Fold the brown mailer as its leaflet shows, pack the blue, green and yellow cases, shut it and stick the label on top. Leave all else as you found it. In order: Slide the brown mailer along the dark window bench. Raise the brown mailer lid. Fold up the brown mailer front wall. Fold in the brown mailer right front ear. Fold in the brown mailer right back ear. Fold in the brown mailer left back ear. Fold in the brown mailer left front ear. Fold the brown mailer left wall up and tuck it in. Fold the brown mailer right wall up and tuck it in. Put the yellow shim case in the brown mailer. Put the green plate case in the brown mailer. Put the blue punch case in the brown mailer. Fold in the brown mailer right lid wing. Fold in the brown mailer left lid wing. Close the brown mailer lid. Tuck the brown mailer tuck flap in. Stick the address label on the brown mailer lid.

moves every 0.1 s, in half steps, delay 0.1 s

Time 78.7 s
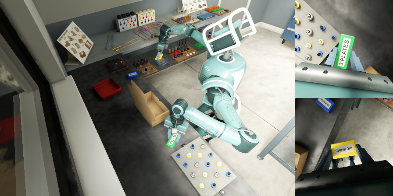C546 R512680538480598506532500595069e575651582 L524699367488598482416500554037e594661340

L526490611502568499500
L503492614502568499500
L487494617502566499500
L477494617500566500500
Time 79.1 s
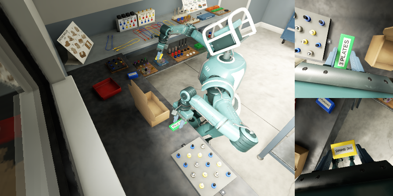C546 R512680538480598506532500595069e575651582 L530696389482598489450500587037e588661340

L475496608500562500500
L485498570502540499500
L493498526
L500498503501502502500
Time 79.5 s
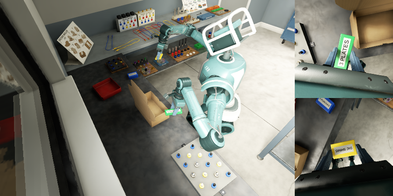C546 R512680538480598506532500595069e575651582 L526696410480598497489501599037e560668344

hold
hold
hold
B500498505
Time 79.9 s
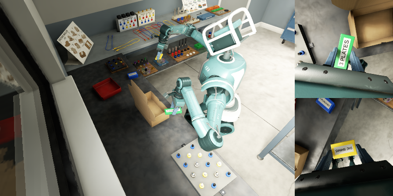C546 R512680538480598506532500595069e575651582 L526696410479598498490500599037e560668344

B500494515
L500498500 B501490526
B502486537
B502483546
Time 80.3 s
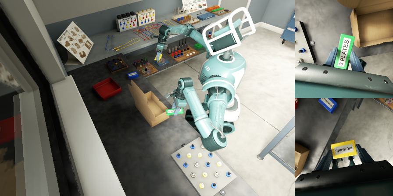C546 R510680536480598506529500596069e571651583 L529696409479598497486500599037e565668344

B503480556
B503477564
B504474570
B504472575
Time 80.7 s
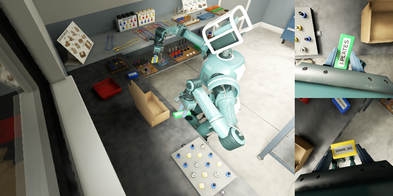C546 R502680526480598503514500599069e555651582 L540696404480598494471500596037e586668346

B505471580
B505470583
B505469583
B504469582
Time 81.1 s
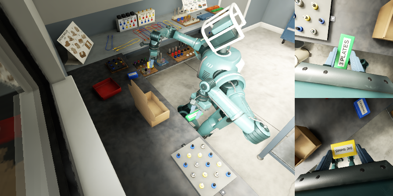C546 R494680511480598498491500600069e532651577 L558696400482598489450500587037e616668354

B504471580
B504472578
B504474573
B504476566
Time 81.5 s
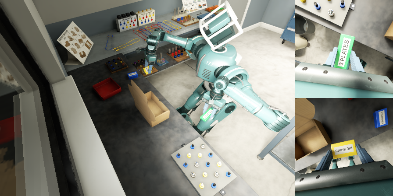C546 R489680493481598493468500595069e511651567 L578696401485598485431500572037e644668369

B503478558
B502481550
B502485541
B502489530
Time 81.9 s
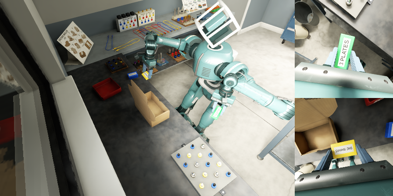C546 R487680480482598490452500588069e497651556 L591696404488598483419500559037e662668385

B501493519
B500497509
hold
hold
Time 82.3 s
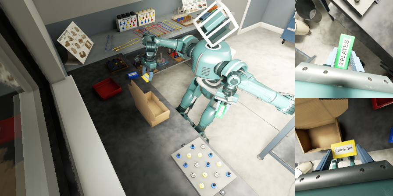C546 R488680475483598489446500584069e492651551 L596696406489598482416500554037e668668391

hold
hold
hold
R508516460497500505500
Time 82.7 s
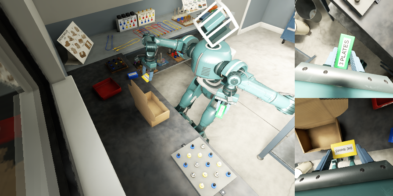C546 R488680475483598489446500584069e492651551 L596696406489598482416500554037e668668391

R516532419495500509500
R521542397493500511500
R520538398492500512500
R520538401490500513500
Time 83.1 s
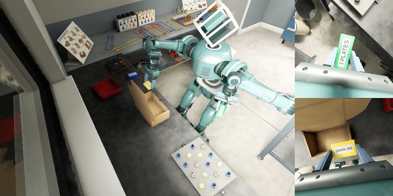C546 R491687459477596486447500585069e493652541 L596696406489598482416500554037e668668391

R521540400490500513500
R520546401492500512500
R519554409492500512500
R514572432493500511500
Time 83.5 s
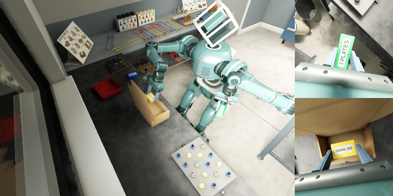C546 R495696438469593481447500585069e497655524 L596696406489598482416500554037e668668391

R509592454494500508500
R502604477
R501604494
R501580502
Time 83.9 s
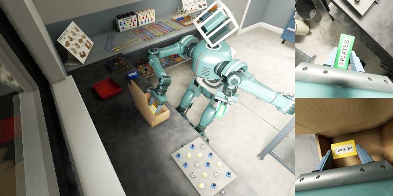C546 R496715430464591478447500585069e500663515 L596696406489598482416500554037e668668391

R501552502
R500526500
R500516500500500500510 L491500502
L452500511500506500500
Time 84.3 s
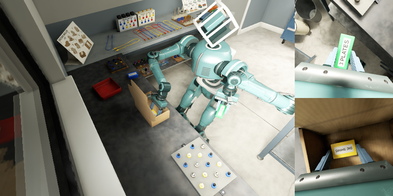C546 R496725430464591477447500585069e500670515 L596696406489598482416500554037e668668391

L407502519500512500500
L381502525500516500500
R498496501 L375502528500516500500
R500454500 L378502531500518500500
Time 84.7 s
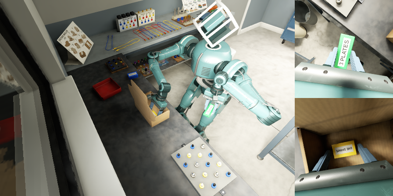C546 R496726430464591478447500585079e500670515 L577696410488598484421500561037e643676381

R498408501 L376502529500518503500
R496382514500502500500 L376502529500518503500
R490388532502502499500e496464511 L375502528500516503500e429394512
R477420563502504496500e478462555 L375502528500516500500e441374517
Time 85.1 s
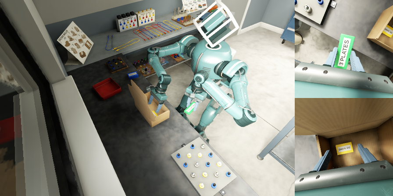C546 R495707432464590478448500585079e500662517 L552697416486598485429500570037e614677381

R467456595502504493503 L368498523500516503500
R458480612502506493500 L367500527501516502500
R457496615505506493500 L375506528501516502500
R459498617505506493500 L377508526501518502500
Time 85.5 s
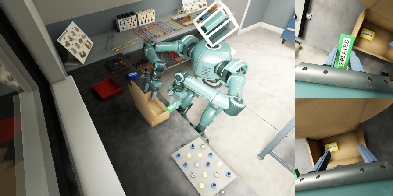C546 R489698451467592480450501587082e494657532 L525698421485598487437501578037e597661387

R459500617505506493504 L382516527501518502500
R457500618503506495500 L403548523501514502500
R459502617503506495500 L429584514500510503500
R459506617505506493500 L463612505
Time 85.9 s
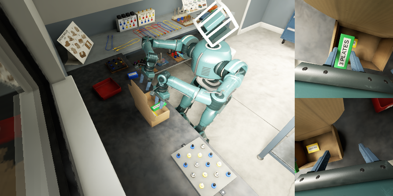C546 R480698476470594483454501589086e490659555 L503705426484598488445501584037e579662398

R459512614505506493504 L486618501
R459518614505506493500 L499596498501502502500
R459522614503506495500 L502560499
R459526614503506495500 L502530499
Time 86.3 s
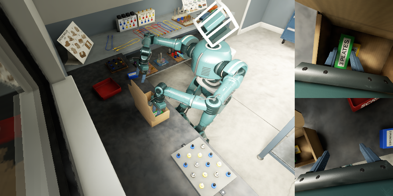C546 R472701500474596487458500591090e493662577 L500726427482598489447500585037e577673399

R458526612503506495504 L500520500500500500510
R456528611505506493500 L500522500502500499500
R456528611505506493500
R458526612503506495500
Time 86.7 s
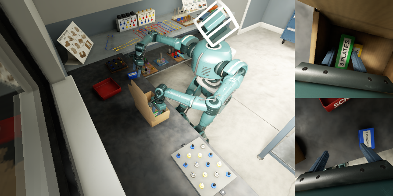C546 R463706524477597490461500592094e501667595 L500727427481598489447499585048e577675399

R458524607503506495500 L502512499
R473516571502504496500 L502472499
R489508527502502499503 L502424499
L506384498
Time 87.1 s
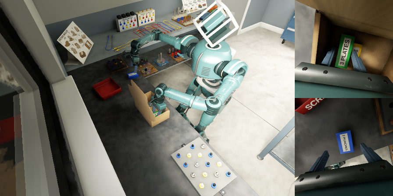C546 R457711542481598492464501593094e510669607 L500723427482598490447499585048e577674399

L516382494
L539400481
L566420467500500500505
L590442455
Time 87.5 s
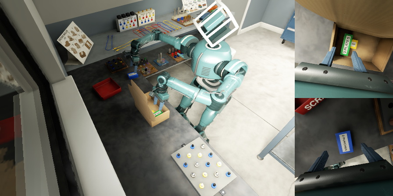C546 R457711542480598492464500593097e510669607 L506701424482598489447500585048e579663398

L601460450499500498505
L605472448
L606474446502498499504
L607474448502498499500
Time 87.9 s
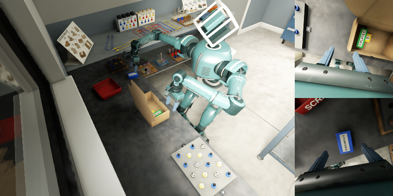C546 R457710541480598492464500593097e510669607 L526692414482598489447500585060e597660387

L603476449
L569484467
hold
hold
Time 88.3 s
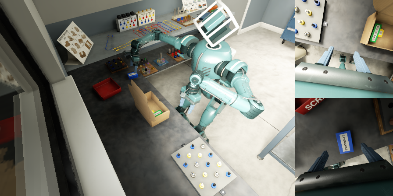C546 R457710541480598492464500593097e510669607 L544688406482598489447499585060e616661381

hold
L502502499
hold
R497510500500500500491
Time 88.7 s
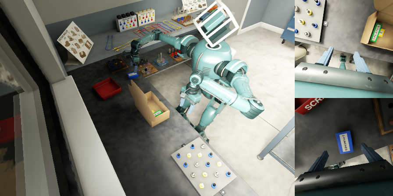C546 R457710541480598492464500593097e510669607 L543688406482598489447500585060e616661381

R493530501500502500500
R487548500500502500487
R487556500500502500500
R489550499500502500500
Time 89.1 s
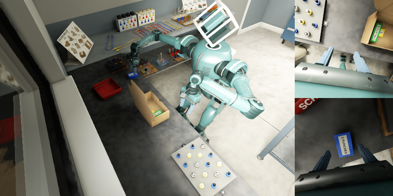C546 R455717541480598493465500594080e509670606 L543688406482598489447500585060e616661381

R494542499
R499534498
R500532500
R500526500
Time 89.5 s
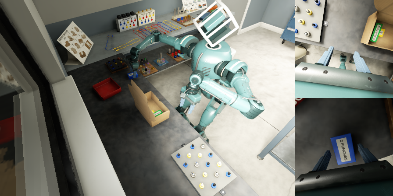C546 R454726541480598493466500594080e509672606 L543688406482598489447500585060e616661381

hold
hold
R501500502499500498468
hold
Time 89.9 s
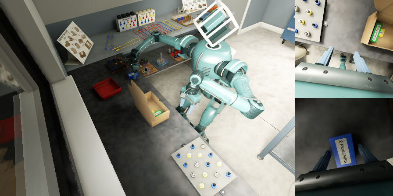C546 R454728541480598493466500594080e509673606 L543688406482598489447500585060e616661381

R500500500500500500500
Re496494498
hold
hold
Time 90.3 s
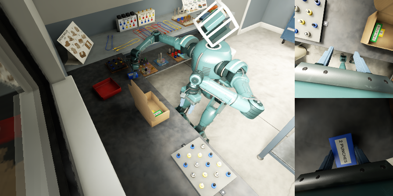C546 R454728541480598493466500594056e509672606 L543688406482598489447500585060e616661381

hold
R500500500500500500491
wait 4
R500498500
R504490502
R508476504
R511438504
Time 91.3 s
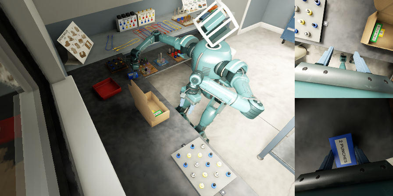C546 R454728542481598493466500594056e509672606 L543688406483598489447500585060e616661381

R514410504
R513424503
R507466502
hold
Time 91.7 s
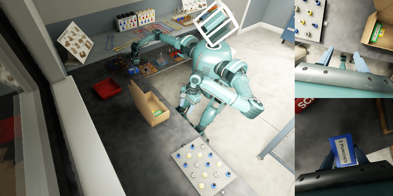C546 R457714542480598493466500594056e510670607 L543688406482598489447500585060e616661381

hold
R515482452500498500500 L453492500496516517513
R529464406500494500500e458486449 L408484501493530532525
R537456381501490502500e447478429 L383482500491536539500
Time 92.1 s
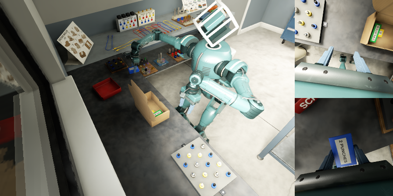C546 R458713540481598493466501594056e509670606 L540687406478597489450499587065e615661382

R538456383500492500500e449476423 L383482500491534539524e465504508
R538456383500492500500e453476417 L385478502489536540500
R537458384500492500500 L385478502489536540519
R538462383500492500500 L383480500491536539500
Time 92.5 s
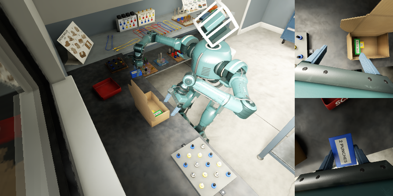C546 R465704515481598492460500592056e498665590 L516684406451587491474495596098e608662383

R540468382497492500500 L390482502492534538500
R538478383498492501500 L430488500495522525500
R539486380498492501500 L472494500497508513500
R539492377500492500500e493482387
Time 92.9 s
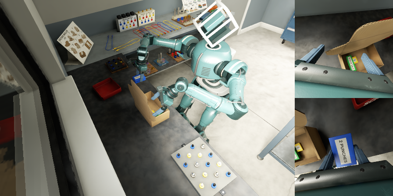C546 R473698491482598491455500589056e491661568 L496681406431573500497497600110e601666385

R540496379500492500500e501484388
R539502380498492501500e509486389
R537514387498492501500
R530546408498494501500
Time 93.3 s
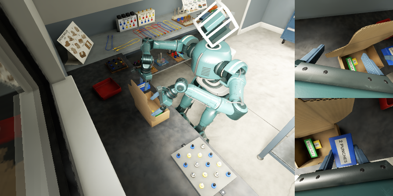C546 R481698465482598490450500587056e491657544 L495680406430571500497497600110e601666385

R522582435500496500500
R509612467
R502616490499498498500
R500592503
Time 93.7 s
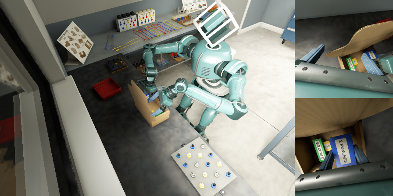C546 R486716450482598490448499585056e493667531 L495680406430571500497497600110e601667385

R498556504
R500526503
R500516503498500501510
hold
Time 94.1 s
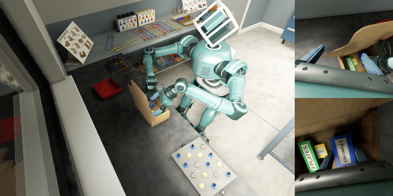C546 R486727450483598489447500585056e493671531 L495680406430571500497497600110e601667385

R500504503
hold
R500502500
hold
R500494500
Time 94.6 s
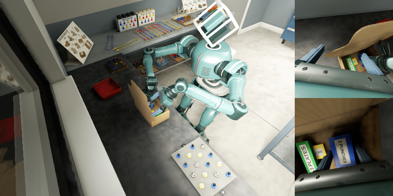C546 R486728450482598488447500585066e493671532 L495680406430571500497497600110e601667385

R500456500
R500414500
R500390500
R500388503500496503506
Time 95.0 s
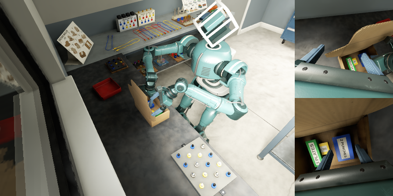C546 R486716450482598488447501585066e493667532 L495680406430571500497497600110e601667385

R496398517489484512500
R491410536477474519516
R481420559471468524500
R472428570469466525517
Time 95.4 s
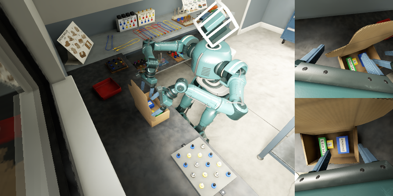C546 R485696455475594475436504577084e492658539 L495680406430571500497497600110e601667385

R450438546469464525500
R428444513471464524517
R414456475471466524500
R416466455473468524500
